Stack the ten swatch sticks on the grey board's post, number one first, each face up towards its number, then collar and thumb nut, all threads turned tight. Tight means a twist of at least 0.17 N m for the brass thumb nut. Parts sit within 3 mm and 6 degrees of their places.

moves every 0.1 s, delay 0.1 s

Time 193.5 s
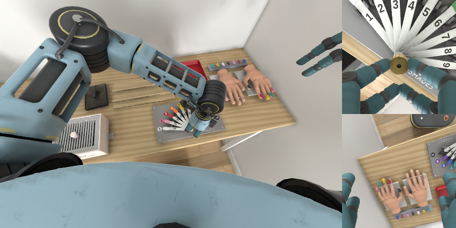C563 R596552312500600500401500511112t519434631i519566631m481566631r481434631e609499236 L526621301500600500572500569019t519517631i519483630m481494627r481506627e456540316 E506563

L487499495500577500500t500489496i500515494m500504498r500496498
L486499497500577500500t500490497i500513495m500502499r500498499
L486499500500577500500t500491497i500512496m500501500r500499500
L487499502500577500500i500511496
L487500505500576500500m500500499r500499500e491498501
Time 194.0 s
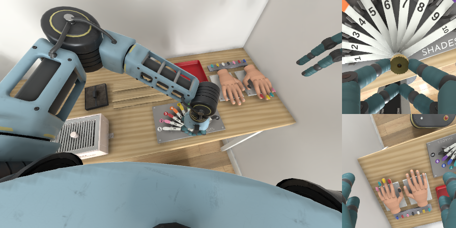C563 R596552312500600500401500511112t519434631i519566631m481566631r481434631e609499236 L521621299500600500596500473019t518518631i519483631m481493628r481507627e452540317 E506563

L489500507500576500500t500492498i500510497m500500499r500501500
L490500509500576500500m500499500
L493499510500577500500t500493498i500509497
L495500511500577499500i500510497
L497500512500577499500
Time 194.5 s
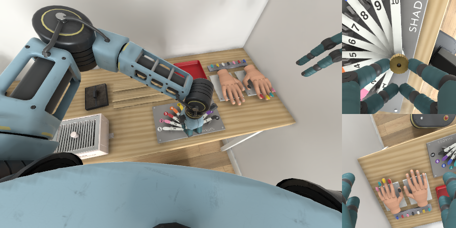C563 R596552312500600500401500511112t519434631i519566631m481566631r481434631e609499236 L518621303500600500527500404020t519518631i519482631m481492628r481508628e448540318 E506563

L500500512500577499500
L502499511501577500500
L505500510501577500500
L507500508501576500500
L508500506500574500500
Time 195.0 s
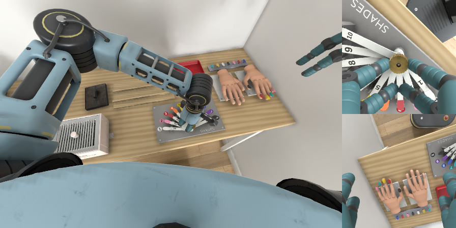C563 R596552312500600500401500511112t519434631i519566631m481566631r481434631e609499236 L519622307500600500430500428020t519517631i519482631m481492628r481508628e447541318 E506563

L509499504500570500500e509500499
L507500502500557500500
L506500501500542500500
L503500500500525500500t500495498i500510496m500499500r500501500
Lr500501501
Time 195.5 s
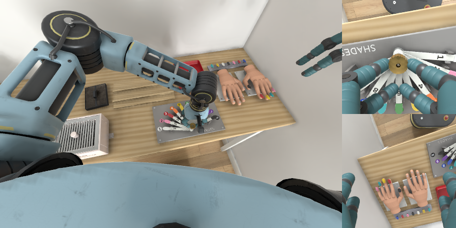C563 R596552312500600500401500511112t519434631i519566631m481566631r481434631e609499236 L523622309499600500400499503020t519517631i519481631m481492628r481508628e451542317 E506563

hold
Lt500493498i500512496m500502500r500499500
Lt500491497i500515494m500505498r500495498
Li500516494
Lt500494498i500512496m500503499r500497499
L499499499500499499500t500498499i500504499m500499500r500501500
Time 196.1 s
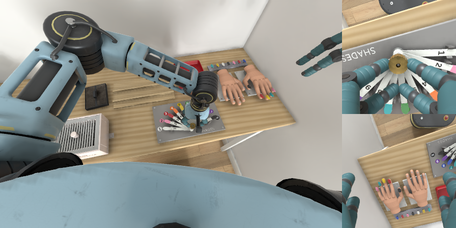C563 R596552312500600500401500511112t519434631i519566631m481566631r481434631e609499236 L523622309499600500400499507019t519517631i519481631m481494627r481507628e451542317 E506563

L498499499500498499500t500501500i500499500m500497501r500503501
L497499499500492500500t500503500i500496500m500495501r500505501
L496499499500484500500t500504500i500495500m500494501r500506501
L494500499500468500500t500504500
L492500498500452500500t500502500i500499500m500494501r500507501
